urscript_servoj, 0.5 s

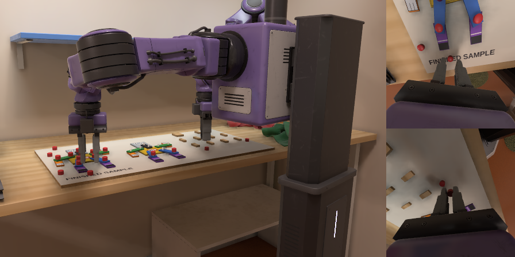R joints 129 2 54 123 -52 -53 53, 299 11 65, 0 -1 -100, -86 51 0, 15. L joints 94 106 74 129 52 97 -36, 332 423 57, 0 0 -100, -51 -86 0, 24. Torso joints 717. Base. Camera -518 833 321, 72 -67 -19, -68 -73 1
servoj([2.2537, 0.0362, 0.9446, 2.1528, -0.9081, -0.9169, 0.9168]) # right
rq_move(215) # right
servoj([1.6375, 1.8455, 1.2918, 2.2575, 0.9003, 1.6988, -0.6288]) # left
rq_move(190) # left
set_torso([0.717])
set_base([0.000, 0.000, 0.0000])

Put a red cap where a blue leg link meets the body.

servoj([2.0482, -0.1874, 1.0136, 1.5993, -0.7070, -1.1558, 0.7584]) # right
rq_move(255) # right
servoj([1.6327, 1.8408, 1.2762, 2.2498, 0.8941, 1.6789, -0.6158]) # left
set_base([0.000, 0.000, 0.0001])
